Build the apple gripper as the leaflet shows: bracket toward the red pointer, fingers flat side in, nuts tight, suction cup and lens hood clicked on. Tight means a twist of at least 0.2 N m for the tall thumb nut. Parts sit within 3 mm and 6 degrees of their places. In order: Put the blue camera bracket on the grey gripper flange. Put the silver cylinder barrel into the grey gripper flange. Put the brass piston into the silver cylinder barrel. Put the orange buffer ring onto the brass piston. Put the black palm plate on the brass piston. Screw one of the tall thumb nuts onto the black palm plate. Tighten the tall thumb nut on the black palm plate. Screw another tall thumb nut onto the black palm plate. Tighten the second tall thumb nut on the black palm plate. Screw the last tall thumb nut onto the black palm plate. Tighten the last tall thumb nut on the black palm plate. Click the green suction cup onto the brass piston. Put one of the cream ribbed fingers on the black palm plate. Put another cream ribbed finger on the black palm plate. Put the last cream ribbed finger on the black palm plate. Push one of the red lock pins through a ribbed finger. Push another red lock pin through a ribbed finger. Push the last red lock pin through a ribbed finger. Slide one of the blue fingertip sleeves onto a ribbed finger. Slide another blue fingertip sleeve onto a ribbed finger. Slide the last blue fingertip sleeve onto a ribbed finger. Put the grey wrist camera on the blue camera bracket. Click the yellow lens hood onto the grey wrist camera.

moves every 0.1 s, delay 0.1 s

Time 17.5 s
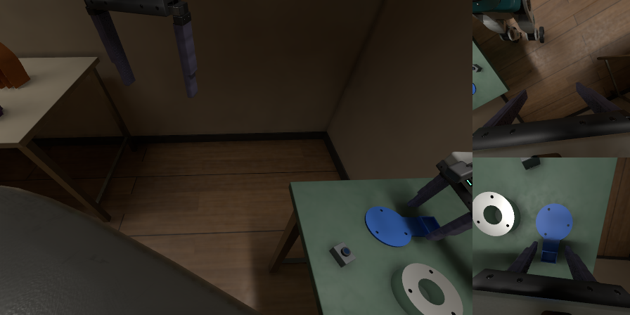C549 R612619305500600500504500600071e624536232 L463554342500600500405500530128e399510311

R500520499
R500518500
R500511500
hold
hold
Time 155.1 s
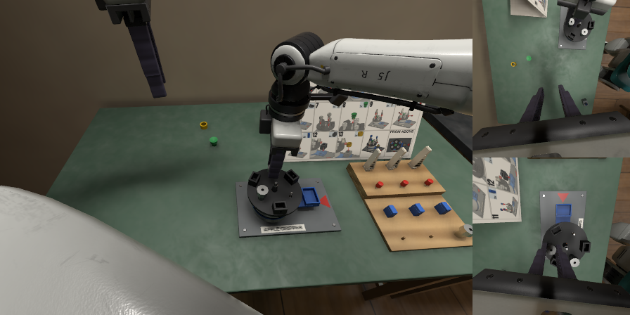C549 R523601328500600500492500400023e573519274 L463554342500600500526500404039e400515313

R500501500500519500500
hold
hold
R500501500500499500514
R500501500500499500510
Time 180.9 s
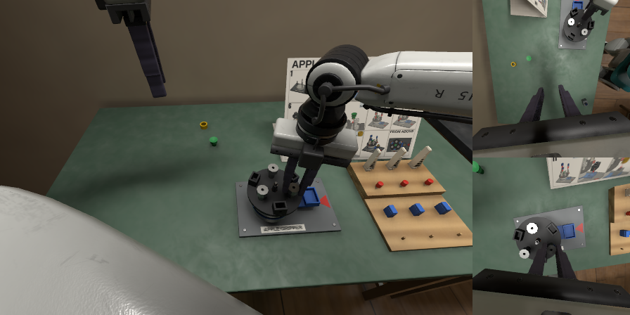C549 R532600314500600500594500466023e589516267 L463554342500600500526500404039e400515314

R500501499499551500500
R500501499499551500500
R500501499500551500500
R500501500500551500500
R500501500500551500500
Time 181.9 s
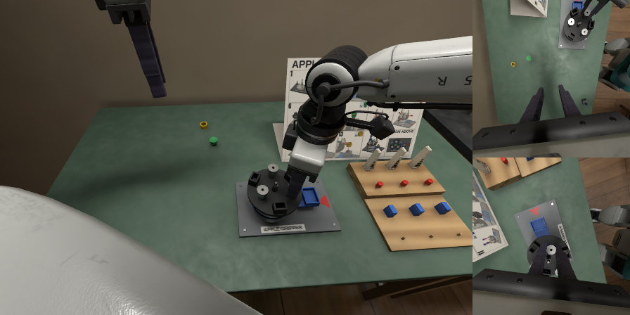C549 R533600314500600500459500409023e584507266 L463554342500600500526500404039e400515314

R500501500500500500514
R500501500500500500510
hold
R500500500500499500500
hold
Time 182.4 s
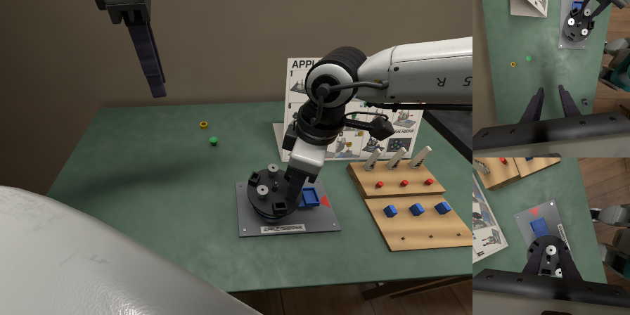C549 R533601314500600500459500409035e584507266 L463554342500600500526500404039e400515313

hold
R500500501500496500500
R500500501500476500500
R500500500500455500500
R500500500500447500500
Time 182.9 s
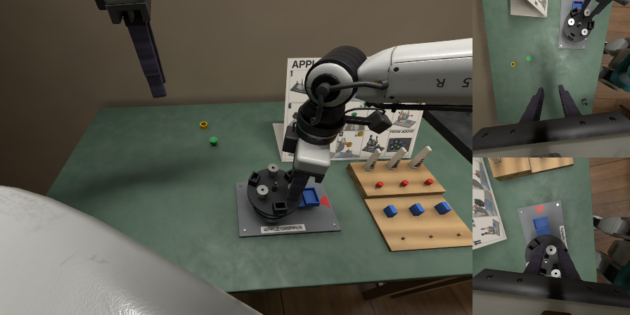C549 R533600314500600500484500401033e585508267 L463554342500600500526500404039e400515314

R500500500500445500500
R500500500500445500500
R500500500500445500500
R500500500500445500500
R500500500500445500500
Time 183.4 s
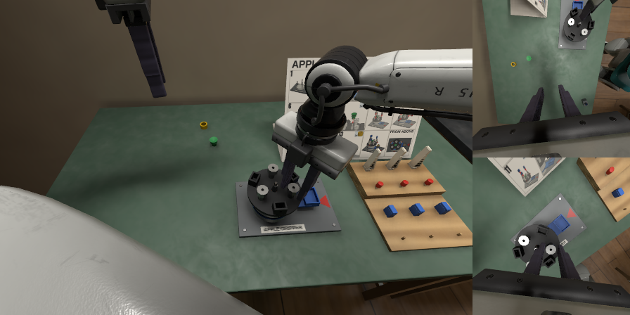C549 R533600314500600500577500437033e588514267 L463554342500600500526500404039e400515314

R500500500500445500500
R500500500500445501500
R500501500500445500500e502505500
R500501500500445500500
R499500501500445500500
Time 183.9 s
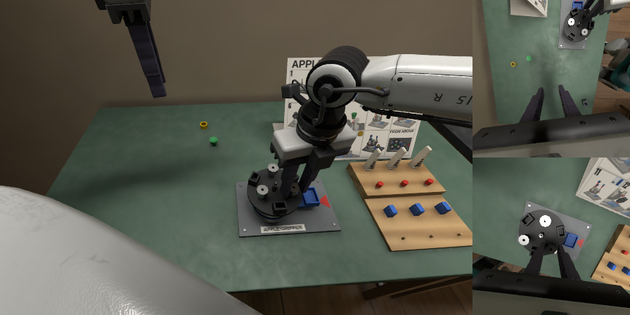C549 R533600314500600500597500526033e590518268 L463554342500600500526500404039e399515314

R500500501500445500500
R500500500500445500500
R500499500500445500500
R500500499499445500500
R500500500500445500500
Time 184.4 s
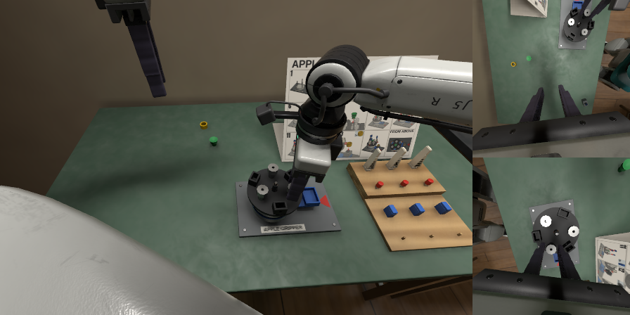C549 R533600314500600500514500599033e591522268 L463554342500600500526500404039e400515314

R500500500500445500500e501502500
R500501499500445500500
R500501500500445500500
R500500500500444500500
R500499501500445500500
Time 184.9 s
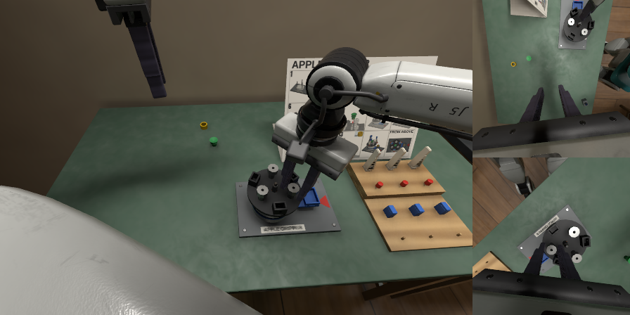C549 R533601314500600500421500561033e592525268 L463554342500600500526500404039e399515314

R500500500500445500500
R500500500500445500500
R500500500500449499500
R500500500500468499500
R500500500500489500500
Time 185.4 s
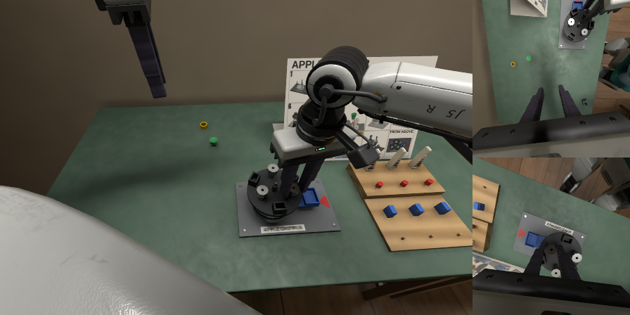C549 R532601314500600500405500468033e592528268 L463554342500600500526500404039e399515314

hold
hold
R500500500500500500467
hold
hold
hold
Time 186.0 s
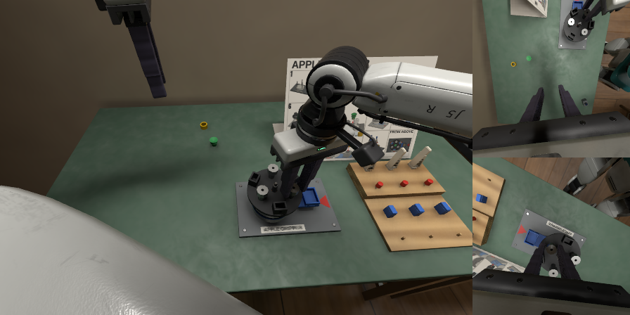C549 R533601314500600500407500464032e592528268 L463554342500600500526500404039e399515314

hold
hold
R500500500500504500500
R500500500500522500500
R500500500500541500500e499495500
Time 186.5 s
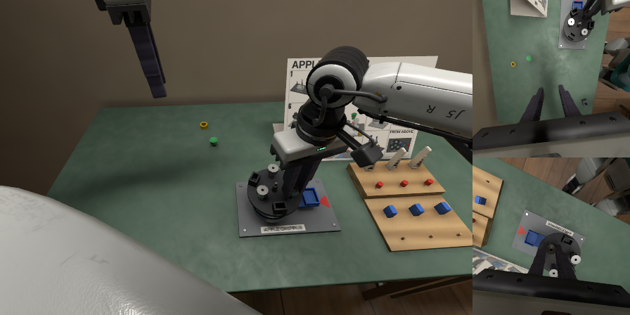C549 R532601314500600500404500470023e592528268 L463554342500600500526500404039e400515313

R500500500500549500500
R500501500500551500500
R500501500500551500500
R500501500500551500500
R500501500500551500500e498493500
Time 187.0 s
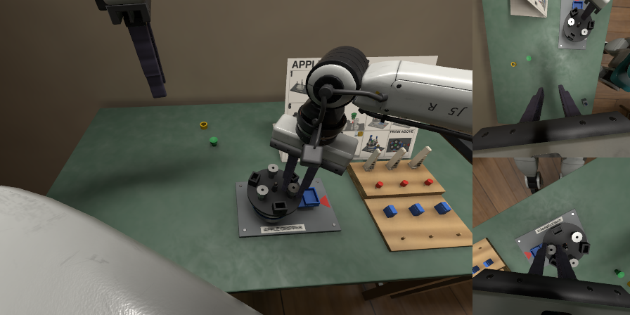C549 R532601314500600500420500560023e592526268 L463554342500600500526500404039e400515314

R500501500500551500500
R500501500500552500500
R500501500500552500500
R500501500500551500500
R500501500500551500500
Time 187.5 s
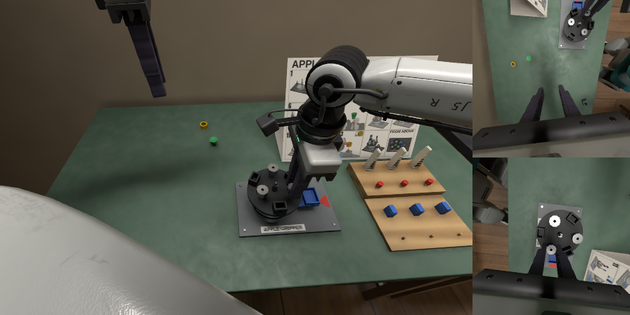C549 R532600314500600500506500600023e591523268 L463554342500600500526500404039e400515314

R500501500500551500500
R500501500500551500500e497491500
R500501500500551500500
R500501500500551500500
R500501500500551500500
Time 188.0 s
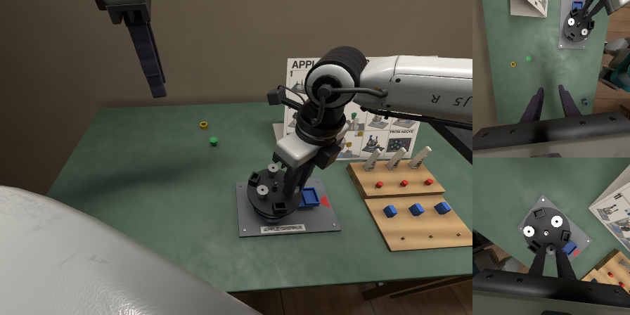C549 R532601314500600500586500551023e590520268 L463554342500600500526500404039e400515314

R500501500500551500500
R500501500500551500500
R500501500500551500500
R500501500500551500500
R500501500500552500500
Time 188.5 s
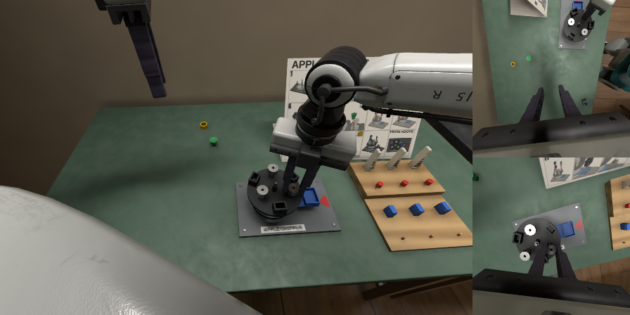C549 R532601314500600500590500457023e589516268 L463554342500600500526500404039e400515314

R500501500500552500500e496490499
R500501500500551500500
R500501500500551500500
R500501500500551500500
R500501500500551500500
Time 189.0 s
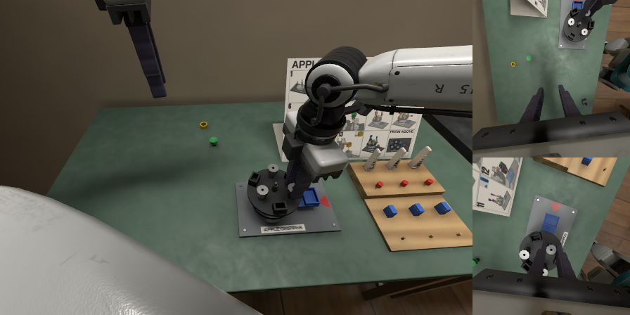C549 R532601314500600500514500401023e587512267 L463554342500600500526500404039e400515314

R500501500500547500500
R500501500500529500500
R500501500500510500500
hold
hold
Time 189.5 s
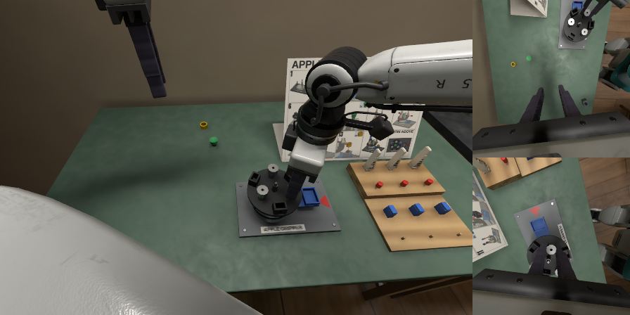C549 R532601314500600500460500408023e585508267 L463554342500600500526500404039e400515314

R500501500500500500515
R500501500500500500510
hold
hold
hold
hold
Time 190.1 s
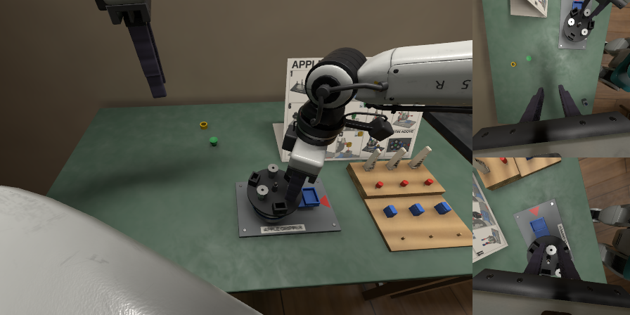C549 R532601314500600500459500409033e585508267 L463554342500600500526500404039e399515313

R500500500500487500500
R500500500500464500500
R500500500500450500500
R500499500500446500500
R501500500500445500500
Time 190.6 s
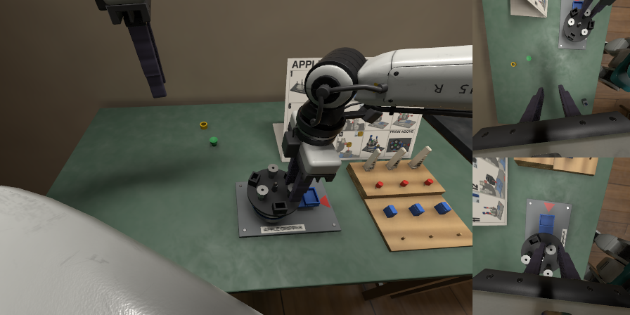C549 R532601314500600499515499401033e586511267 L463554342500600500526500404039e399515313

R501500501500445500500
R500500500500445500500e503506500
R499500500500445500500
R500500500500444500500
R500500500500445501500
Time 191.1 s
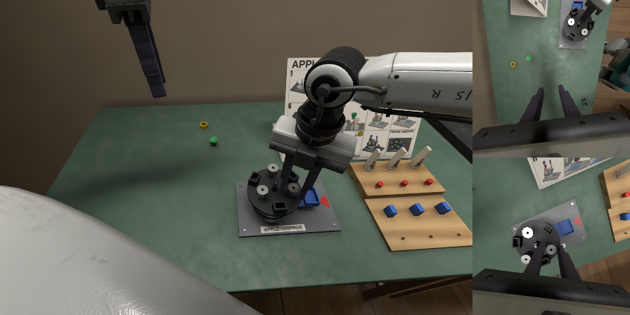C549 R532601314501600499593499464033e588516268 L463554342500600500526500404039e400515314

R500500500500445501500
R500500500500445500500
R500500500500445500500
R500501500500445500500
R500500500500445500500e501503500
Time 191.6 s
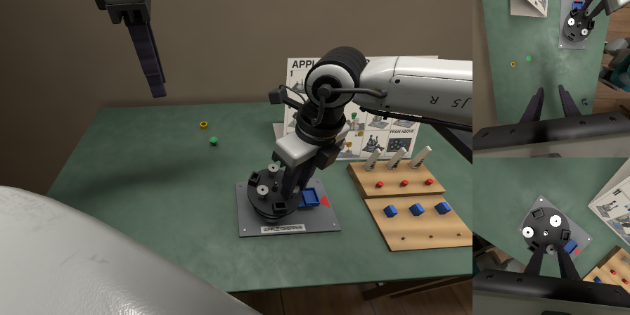C549 R533601314500600499577500564033e590521268 L463554342500600500526500404039e400515314

R500500500500445500500
R500500500500445500500
R500500500500445500500
R500500500500445501500
R500501500499445500500
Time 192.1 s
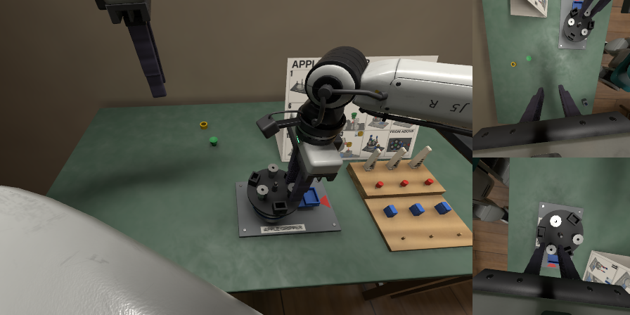C549 R532601314500600500482500598033e591523268 L463554342500600500526500404039e400515313

R500500500500445500500
R500500500500444500500
R500500500500444500500e500500500
R500500500500445500500
R500500500500445500500
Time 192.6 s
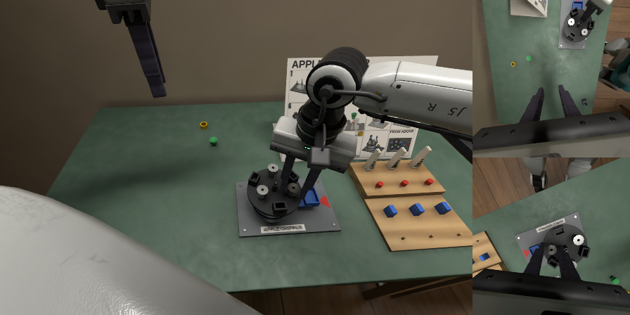C549 R533601314500600500405500532033e591526268 L463554342500600500526500404039e399515314

R500500500500445500500
R500500500500458500500
R500500500500480500500
hold
hold
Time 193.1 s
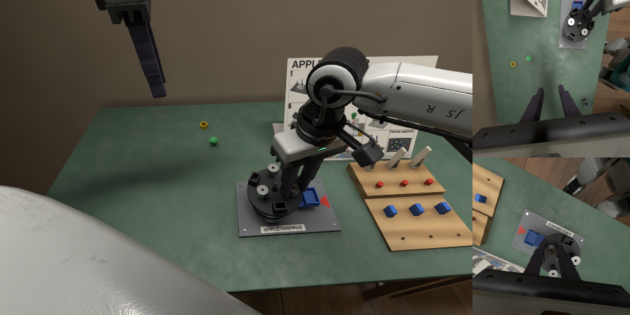C549 R532601314500600500407500463033e592528268 L463554342500600500526500404039e400515314

R500500500500500500467
hold
hold
hold
R500500500500504500500
R500500500500522499500
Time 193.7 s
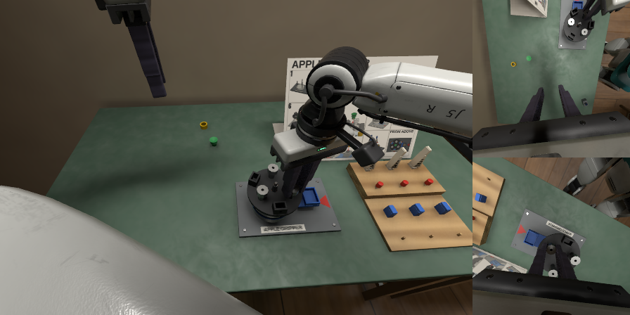C549 R532601314500600500407500463023e592528268 L463554342500600500526500404039e399515314

R500500500500542499500
R500500500500550500500
R500500500500551500500
R500500500500551499500
R500501500500551499500e498493500
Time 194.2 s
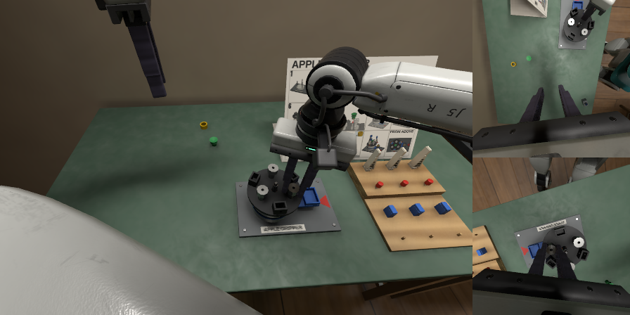C549 R532601314500600500410500543023e592527268 L463554342500600500526500404039e400515314

R501501500500551500500
R501501500500551500500
R501501500500551500500
R501501500500552500500
R501501500500552500500
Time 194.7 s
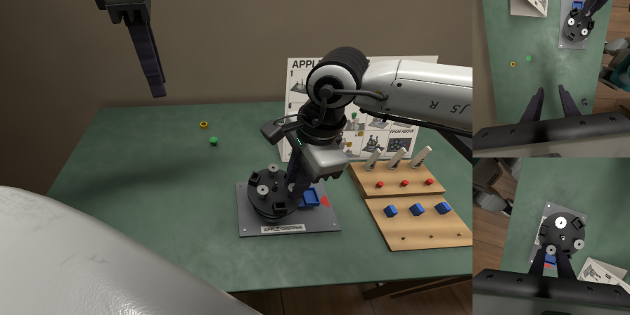C549 R532601314500600500485500599023e591524268 L463554342500600500526500404039e400515314

R501501500500551500500
R501501500500551500500e498493500
R501501500500551500500
R501501500499551500500
R501501500499552500500
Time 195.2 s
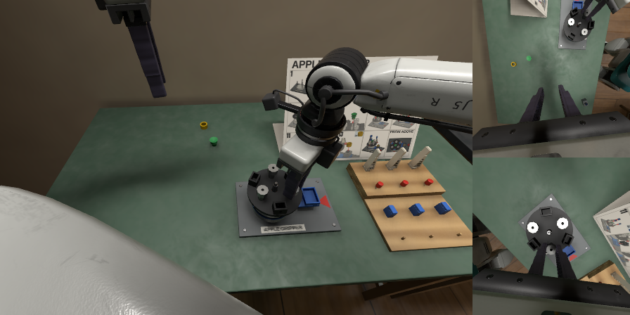C549 R532601314500600500574500567023e591521268 L463554342500600500526500404039e400515314

R501501500500552500500
R500501499500551500500e496490500
R500501499500551500500
R500501499500551500500
R500501500500551500500
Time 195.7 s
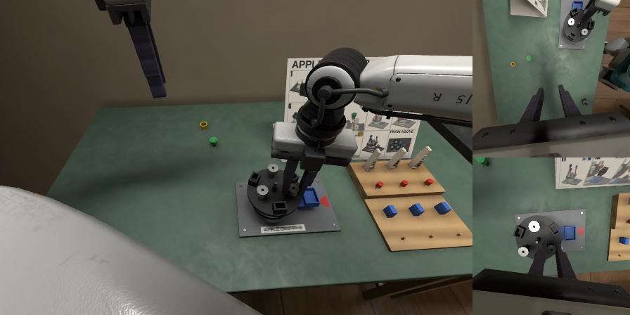C549 R532601314500600500597500475023e589517267 L463554342500600500526500404039e400515313

R500501500500551500500
R500501500500551500500
R500501500500551500500
R500501500500551500500
R500501500500552500500
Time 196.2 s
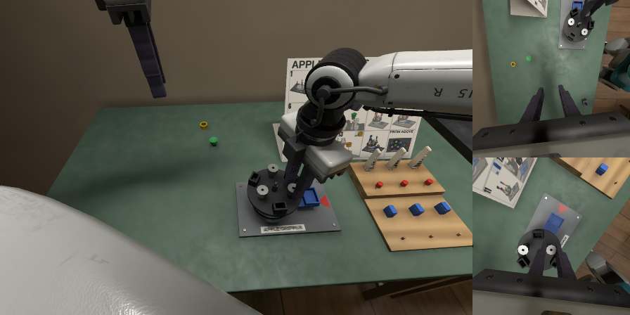C549 R533601314500600500533500406023e588513267 L463554342500600500526500404039e400515314

R500501500500552500500
R500501500500548500500e494489499
R500501500500529500500
R500501500500510500500
hold
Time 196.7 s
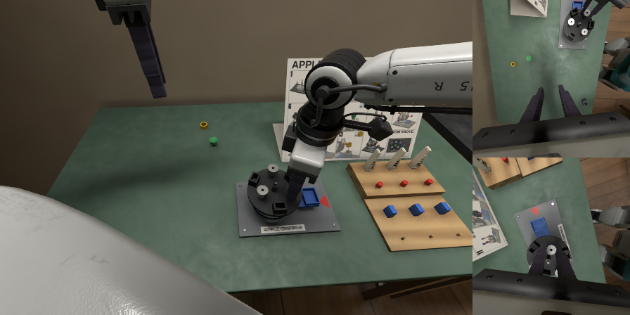C549 R533601314500600500459500409023e585509267 L463554342500600500526500404039e400515314

hold
R500501500500499500515
R500501500500499500510
hold
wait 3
R500500500500496500500
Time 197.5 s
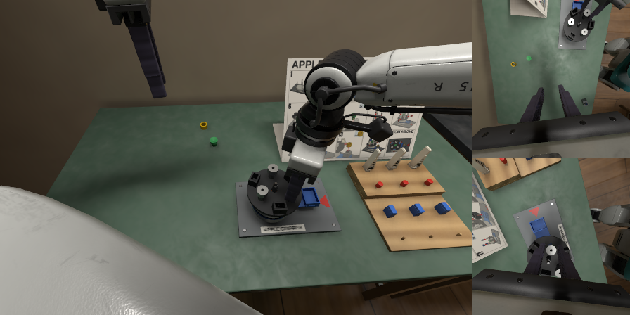C549 R533601314500600500459500409033e585509267 L463554342500600500526500404039e399515313

R500499500500476500500
R500499500500455500500
R500500500500446500500
R500500500500444500500
R500500500500444500500
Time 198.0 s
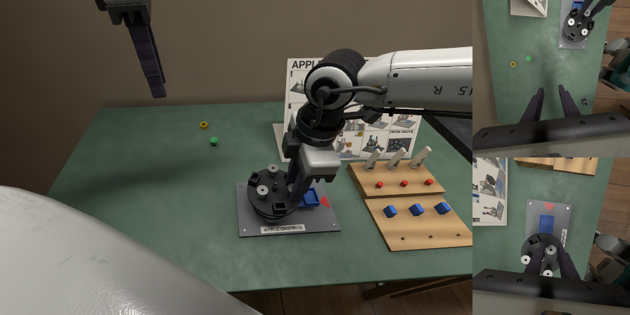C549 R532601314500600500515500401033e587512267 L463554342500600500526500404039e399515313

R500500500500444500500
R500500500500444500500
R500500500500444500500
R500500501500444500500
R500500500500444500500
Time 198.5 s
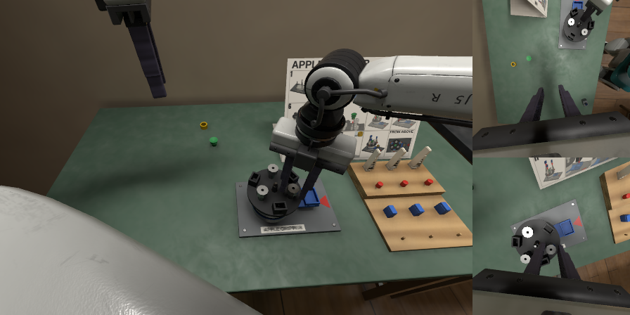C549 R533601314500600500590500456033e589518268 L463554342500600500526500404039e399515313

R501500500500445500500
R500500500500445500500e501503500
R500500500500444500500
R499500500500444500500
R500500500500444500500
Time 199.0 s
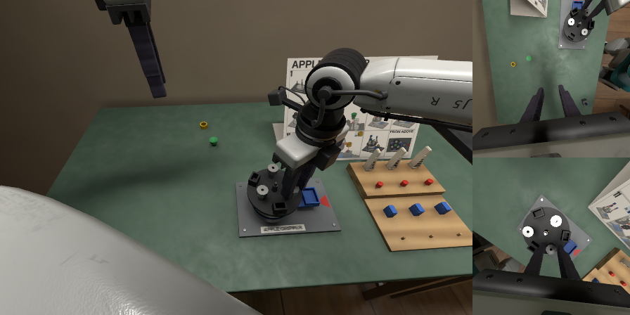C549 R533601314500600500575500566033e590521268 L463554342500600500526500404039e400515314

R500500500499444500500
R500500500499444500500
R499500500500444500500
R500500500500444500500
R500500500500444500500
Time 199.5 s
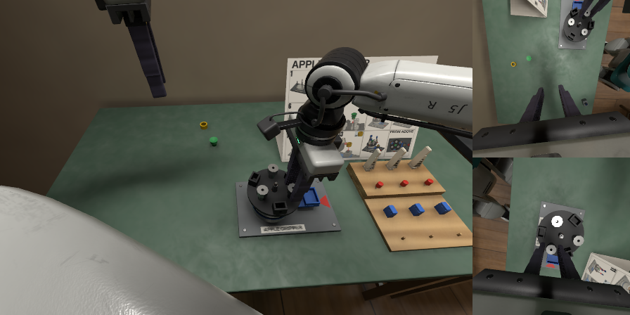C549 R532601314500600500478500597033e591525268 L463554342500600500526500404039e400515313

R500500500500445500500
R500500500500448500500e500500500
R500500500500468500500
R500500500500489500500
hold
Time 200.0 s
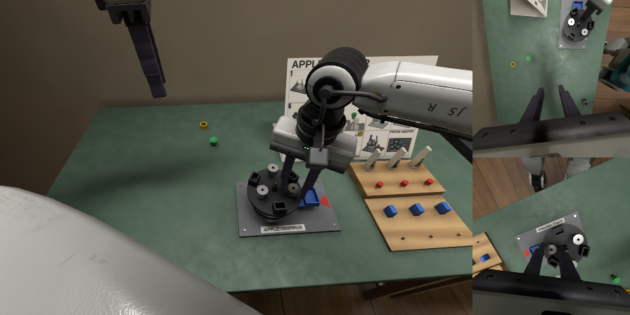C549 R532601314500600500409500542033e592526268 L463554342500600500526500404039e400515314

hold
R500500500500501500467
hold
hold
hold
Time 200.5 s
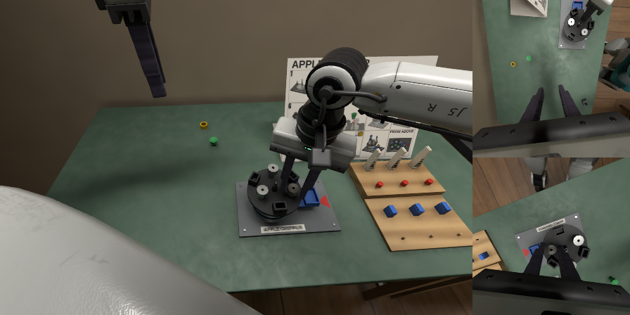C549 R532601314500600500409500541025e592526268 L463554342500600500526500404039e400515314

R500500500500503500500
R500500500500521500500
R500500500500540500500
R500500500500548500500
R500500500500549500500
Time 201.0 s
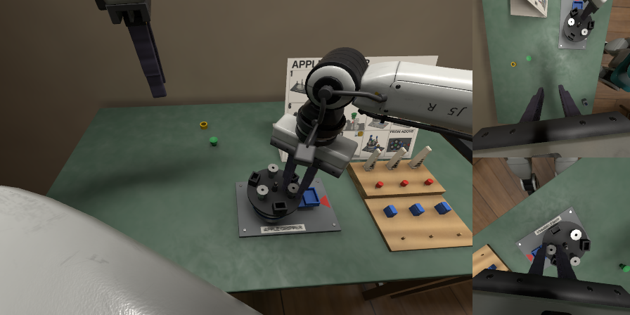C549 R532601314500600500426500567023e591526268 L463554342500600500526500404039e400515314

R500500500500549500500
R500500500500549500500
R500500500500549500500
R500500500500550500500e499492499
R500500500500550500500
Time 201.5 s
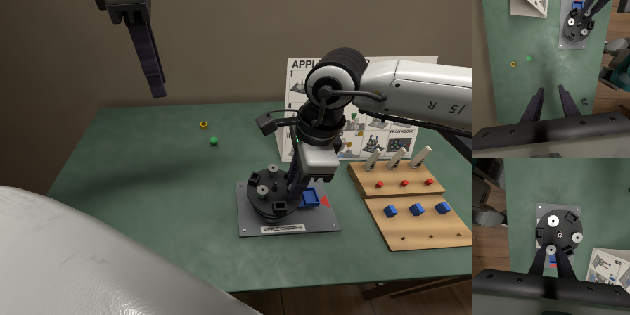C549 R532601314500600500510500599023e591524268 L463554342500600500526500404039e400515314

R500500500500549500500
R500500500500549500500
R500500500500549500500
R500500500500549500500
R500500500500550500500
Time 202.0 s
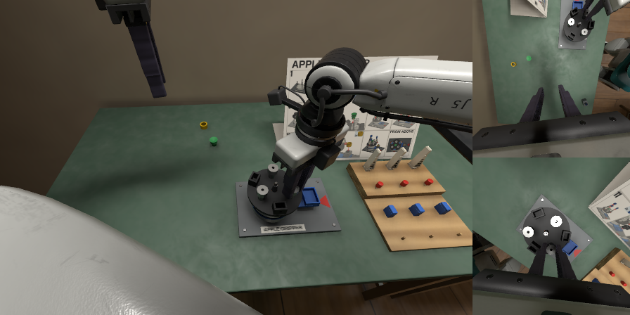C549 R532601314500600500587500550023e590520268 L463554342500600500526500404039e400515314

R500500500500550500500
R500500500500549500500e497490499
R500500500500549500500
R500500500500550500500
R500500500500550500500
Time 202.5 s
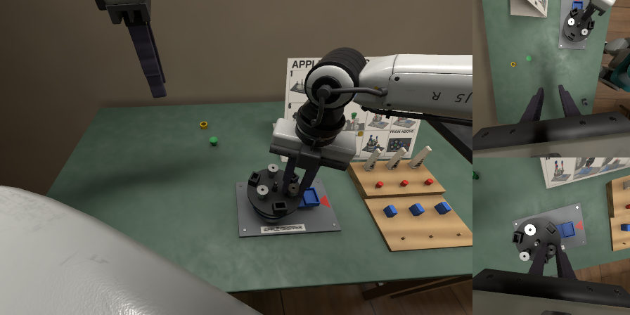C549 R532601314500600500591500459023e589516268 L463554342500600500526500404039e400515314

R500499500500550500500
R500499500500550500500
R500499500500547500500
R500499500500530499500
R501500500500512500500
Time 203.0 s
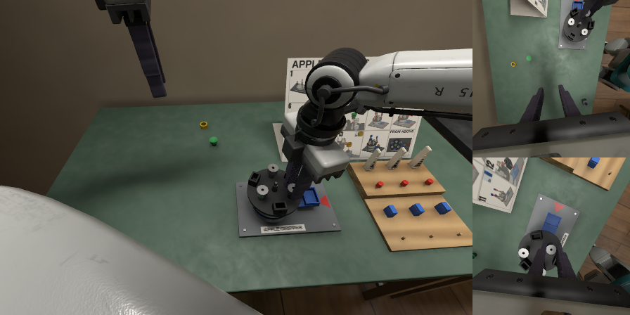C549 R532601314500600500523500403025e587513267 L463554342500600500526500404039e400515313

hold
hold
R501500500500501499515 L504512507500498500510
R501500500500501499509 L508525516500496500500
L512535523500495500500
